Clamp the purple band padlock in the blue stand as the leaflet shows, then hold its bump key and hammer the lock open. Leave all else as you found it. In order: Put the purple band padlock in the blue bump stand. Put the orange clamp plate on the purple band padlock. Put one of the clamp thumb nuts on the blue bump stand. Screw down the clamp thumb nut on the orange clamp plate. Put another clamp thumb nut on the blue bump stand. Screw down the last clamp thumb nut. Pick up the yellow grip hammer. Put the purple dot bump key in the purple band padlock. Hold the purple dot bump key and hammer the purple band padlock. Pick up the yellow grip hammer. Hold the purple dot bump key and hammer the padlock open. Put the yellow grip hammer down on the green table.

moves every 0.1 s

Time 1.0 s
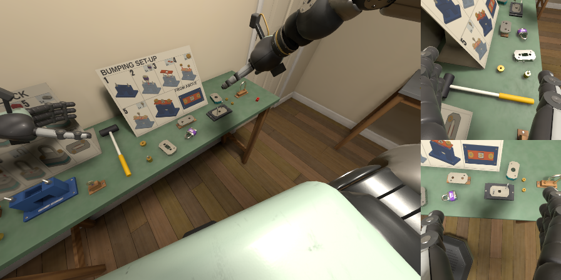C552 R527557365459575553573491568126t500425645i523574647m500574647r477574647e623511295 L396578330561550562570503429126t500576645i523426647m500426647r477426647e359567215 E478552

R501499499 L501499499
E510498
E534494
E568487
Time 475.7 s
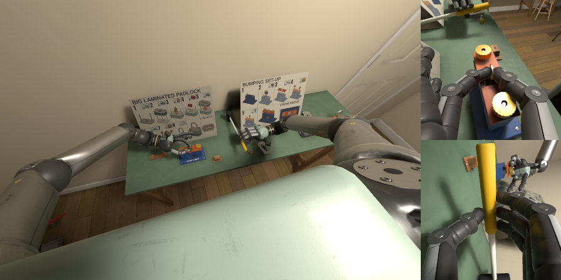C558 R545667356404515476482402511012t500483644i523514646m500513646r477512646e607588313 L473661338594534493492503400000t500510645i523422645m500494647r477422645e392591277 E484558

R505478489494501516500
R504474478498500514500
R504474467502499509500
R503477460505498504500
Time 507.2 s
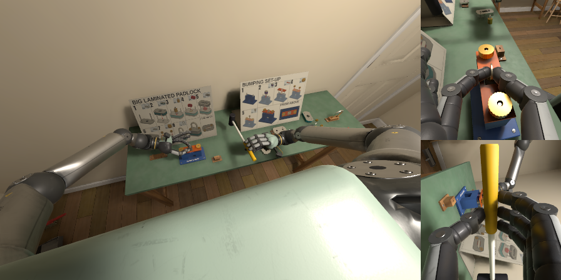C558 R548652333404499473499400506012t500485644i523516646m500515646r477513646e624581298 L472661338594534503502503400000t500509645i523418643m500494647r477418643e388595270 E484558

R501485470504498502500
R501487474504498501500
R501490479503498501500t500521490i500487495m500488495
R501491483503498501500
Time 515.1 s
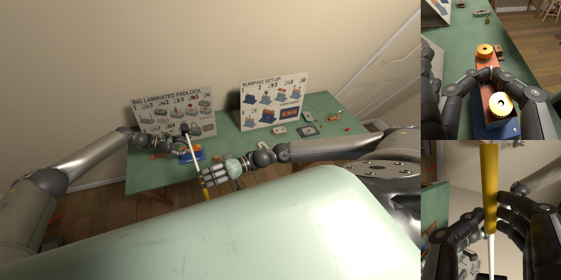C558 R494624288406511469501407464012t500484645i523515646m500514646r477512646e628575296 L473661338594534500499504400000t500508644i523421645m500494646r477422645e390595272 E484558

R499478500508500503500
R503548495485500495500e488523506
R503589499471500491500i500490496m500490496r500487495e476544511
R501599505467500490500e467553511
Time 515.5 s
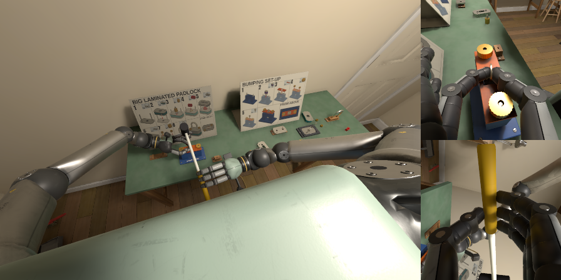C558 R494635289406511467497403475012t500484645i523514646m500514646r477513646e625581298 L473661338594534500499504400000t500508644i523421645m500494646r477422645e389595273 E484558

R499592505470500490500e465550507
R499526499492500496500
R500444494519500505500i500493497r500483493
R501416491527500508500 L499499500500500500500
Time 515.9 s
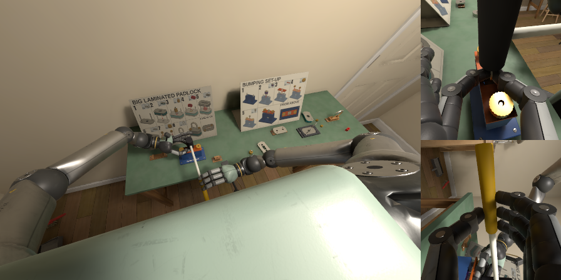C558 R494646289407511466493401487012t500484645i523515645m500514646r477512646e622587298 L473661338594534500499504400000t500508644i523421645m500495646r477422645e390595272 E484558

R501464493512500503500t500522489i500488496r500490496
R501523498493500497500
R500531501490500497500
R499511500
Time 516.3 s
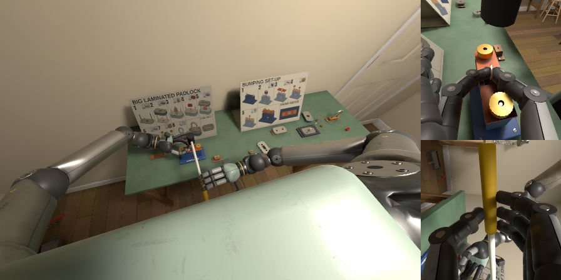C558 R495643288407512466494402484012t500484645i523514646m500514646r477513646e623585297 L473661338594534500499503400000t500508644i523421645m500495646r477422645e390595272 E484558

R500501498500500500500
R500499498
R500495499501500501500 L499500499500498500500
R500476500507497504500 L500500497500489500500
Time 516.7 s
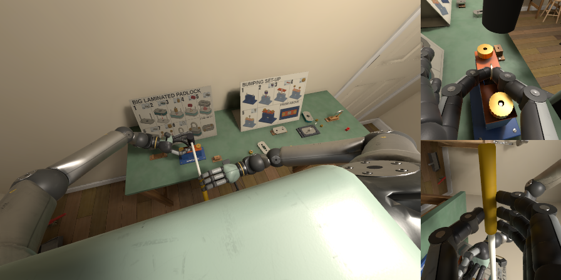C558 R495642288407511466494401484012t500484645i523514646m500514646r477513646e623585297 L473661338594534501500503400000t500508644i523421645m500495646r477422645e389595271 E484558

R500452500514494507500 L500500496500479500500
R497426502522495509500e514464503 L499500495500478500500e483518451
R495420504525497509500 L499500495500482500500
R499478500508499503500 L499500497500489500500
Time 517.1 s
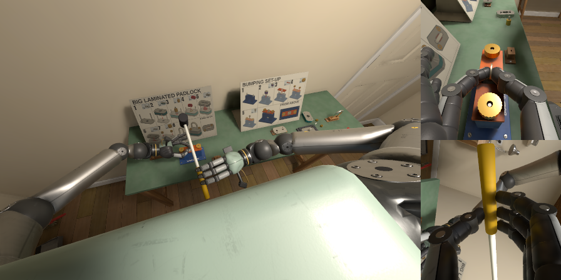C558 R494615289408511463506410457012t500484645i523514646m500514646r477513646e629571298 L473661338590535527528503404000t500507644i523421645m500494646r477422645e382602253 E484558

R503548495485500496500 L499500499500496500500
R503588499471500491500i500491496r500486494 L499500500500502500500
R501597504468500489500 L499500500500506499500
R500594505470500489500e462551508 L499500500500508499500
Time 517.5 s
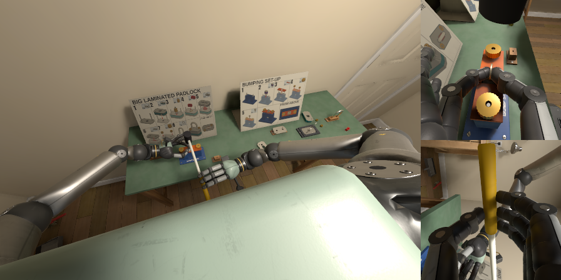C558 R495646289409508459496401491012t500484645i523515646m500514646r477513646e619588300 L473661338590534526527503404000t500507644i523421645m500494646r477422645e382602253 E484558

R499531500491500496500i500489496r500489496e487515504 L499500501500515500500
R500452494516501504500i500494498m500489496r500482493e520471498 L500501502500525500500
R502413491528501508500 L501501503500530500500
R502452494516500505500i500490497r500488495 L500499503500521501500
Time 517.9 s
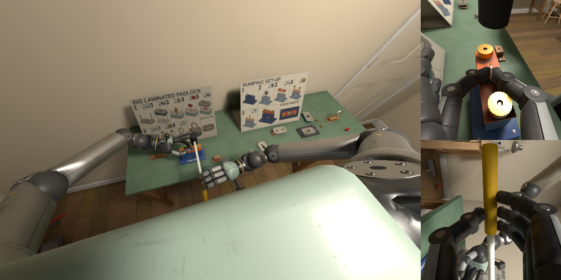C558 R495637288408509461499402480012t500484645i523515646m500514646r477512645e623583299 L473662338594533497495504400000t500507644i523421645m500494646r477422645e392594275 E484558

R502516498495499499500 L499499502
R500533499489500497500
R498515499
R498503499499500499500
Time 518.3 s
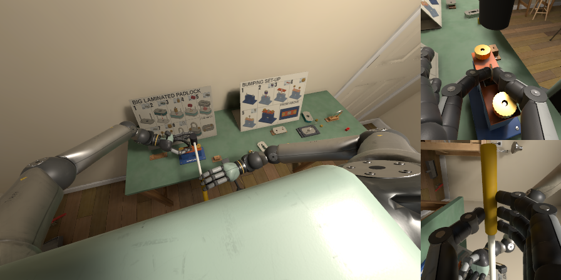C558 R495643288409508460497401487012t500484645i523515646m500514646r477512646e621586299 L473662338594534492490503401000t500508644i523421645m500495646r477422645e394592279 E484558

L498499500500502500500
hold
hold
hold
hold
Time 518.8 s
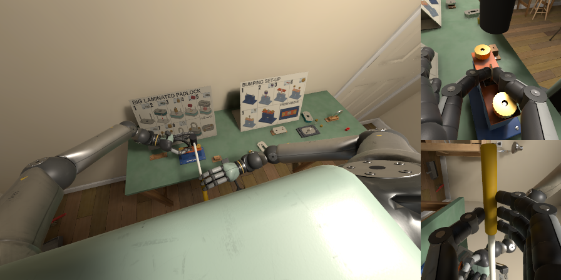C558 R495643288409508460496401488012t500484645i523515646m500514646r477513646e621586300 L473662338594534491490503401000t500508644i523421645m500495646r477422645e394592280 E484558

R498499500
hold
hold
hold
L499500498500492500500
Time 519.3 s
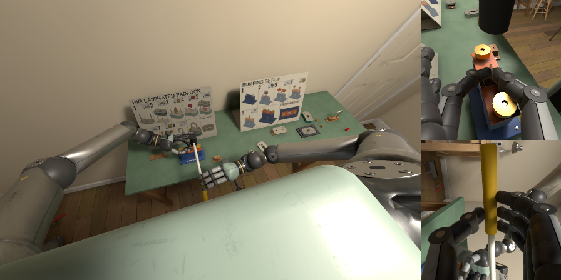C558 R495643288409508460496401488012t500484645i523515646m500514646r477513646e621586300 L473662338594534491490503401000t500508644i523421645m500495646r477422645e394592280 E484558

L499500497501483500500
L498500495501481500500
L498500496500483499500
L499500497500489499500
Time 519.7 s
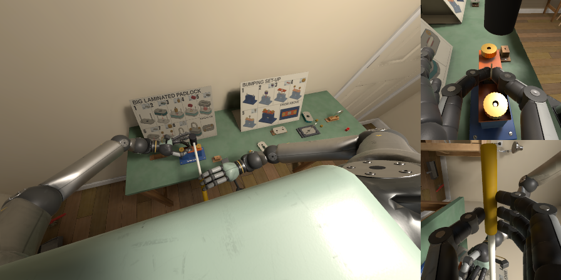C558 R495643288409508460496401488012t500484645i523515646m500514646r477513646e621586300 L473662338593534516515503401000t500508644i523421645m500495646r477422645e386601260 E484558

hold
hold
hold
R509499501
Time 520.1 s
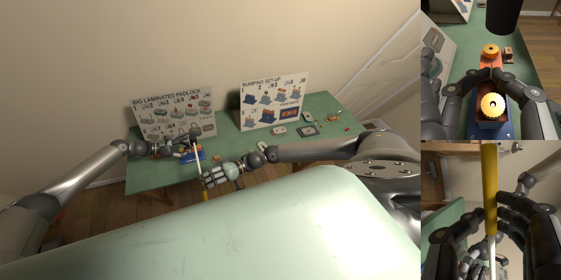C558 R495643288409508460496401488012t500484645i523515646m500514646r477513646e621586299 L473662338592534519519504402000t500508644i523421645m500495646r477422645e384602257 E484558

R520499503 L499499499
R529499506
R534500508
R538501513501499500500i500489496m500488495r500489496
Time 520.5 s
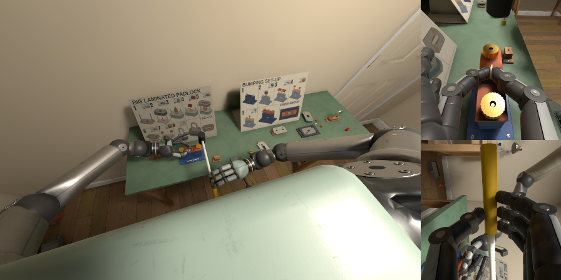C558 R507643291409508460496401488012t500484645i523514646m500514646r477513646e626580296 L473662338592534519519504402000t500508644i523421645m500495646r477422645e384602257 E484558

R541503517500498499500
R542507521500497498500
R541509524499497497500
R540509525499497497500
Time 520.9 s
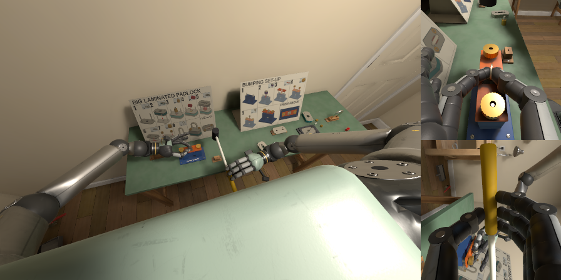C558 R525646300410511457493401489012t500484645i523514646m500514646r477513646e629573295 L473662338592534519519504402000t500508644i523421645m500495646r477422645e384602257 E484558

R541509526500496497500
R540509525500496497500
R540510526499496497500
R537510528498496497500e482499528
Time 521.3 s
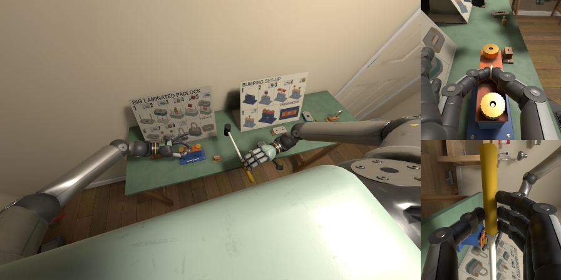C558 R544651312413514452489401490012t500484645i523514646m500514646r477513646e627572300 L473662338592534519519504402000t500508644i523421645m500495646r477422645e384602257 E484558

R530510532498497497500
R516510539498499497500
R502510544496501498500
R494510547495502498500
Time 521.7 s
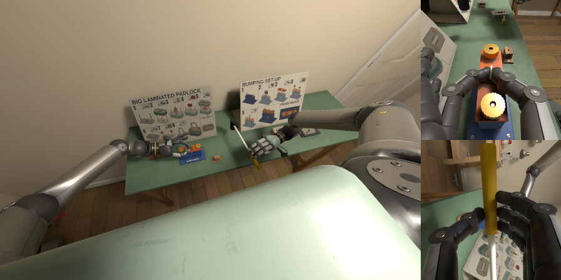C558 R552655328414515451486401495012t500484645i523514646m500514646r477513646e615574314 L472661338592534519519504402000t500508644i523421645m500495646r477422645e384602257 E484558

R490511548495503498500
R489511547495503498500
R489512544496503497500
R489515535499501492500
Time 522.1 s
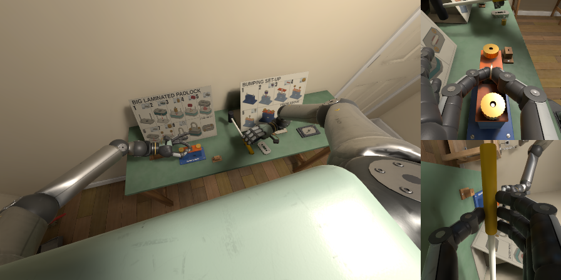C558 R549660350412514454482402504012t500484645i523514646m500514646r477513646e596583324 L473661337592534519519504402000t500508644i523421645m500495646r477422645e384602257 E484558

R488519522503500486500
R489519510507500483500
R491516501510499482500
R493512496511498483500
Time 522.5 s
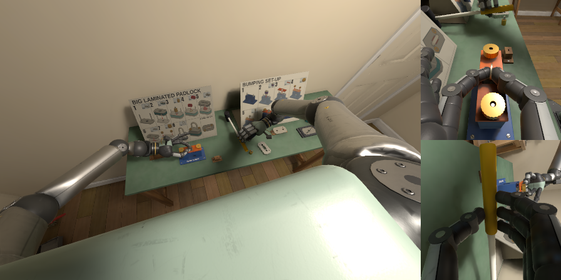C558 R545669356419537455460408497012t500484645i523514645m500514646r477513646e592581327 L473661337592534519519504402000t500508644i523421645m500495646r477422645e384602257 E484558

R493509495512498483500
R493508496512498482500
R493508496511499482500
R492507497511500482500
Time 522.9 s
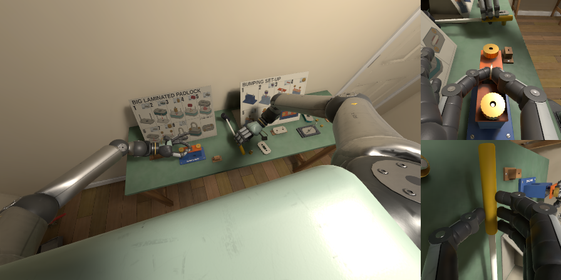C558 R542674354433563461438423482012t500484645i523514645m500514646r477513646e603575323 L473661337592534519519504402000t500508644i523421645m500495646r477422645e384602257 E484558

R492506497510500481500
R491505498509501481500
R491505497509501481500
R492504497508501481500
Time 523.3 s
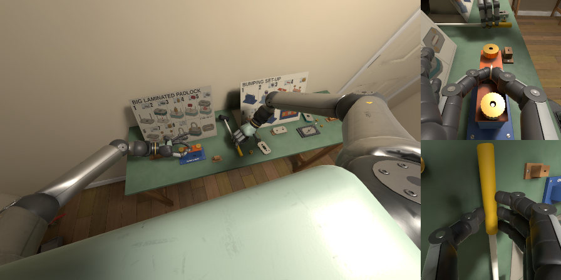C558 R539677354454584472420447473012t500485645i523514645m500514646r477514646e607572321 L473661337592534519519504402000t500508644i523421645m500495646r477422645e384602257 E484558

R491503497506501481500t500521490i500491497
R491502497505501480500
R492503496505501480500
R493502497504501482500
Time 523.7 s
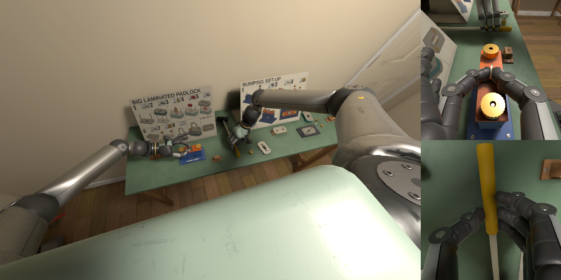C558 R537679353480596480408474471012t500485645i523514645m500514646r477514646e600571326 L473661337592534519519504402000t500508644i523421645m500495646r477422645e384602257 E484558

R494502497503501483500
R494501498503500485500
R495500498502500486500
R497500498501501488500
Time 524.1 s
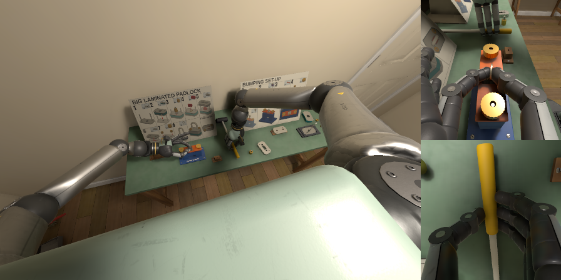C558 R535680353502599484404498471012t500485645i523514645m500514646r477514646e589572332 L473661337592534519519504402000t500508644i523421645m500495646r477422645e384602257 E484558

R496500498501501490500
R497500498501500492500e477498508
R498500498501500494500
hold
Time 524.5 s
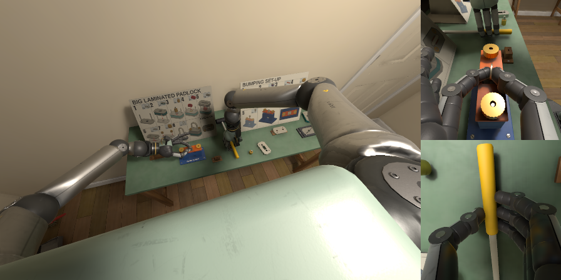C558 R534681352514598486405510472012t500485645i523514645m500514646r477514646e580572335 L473661337592534519519504402000t500508644i523421645m500495646r477422645e385602257 E484558

R500499498500500498500
hold
R500499499
hold
hold
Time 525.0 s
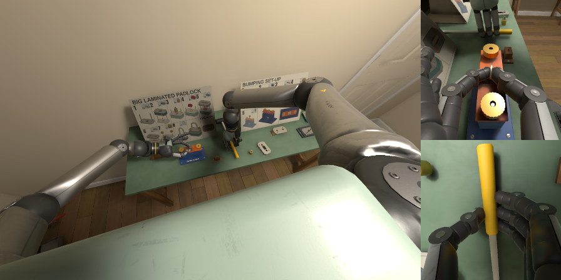C558 R534681352516598486405511472012t500485645i523514645m500514646r477514646e579572335 L473661337592534519519504402000t500508644i523421645m500495646r477422645e385602257 E484558

hold
R501500498
R501500498499500500500
hold
hold
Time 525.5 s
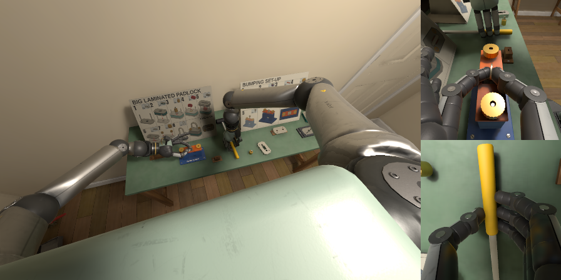C558 R534681352516598485405511472012t500485645i523514645m500514646r477514646e579572335 L473661337592534519519504402000t500508644i523421645m500495646r477422645e385602257 E484558

R499499499501501498500e493495503
R499500498501502497500e488494505
R499500498502502496500
R500501499502503495500e486496504
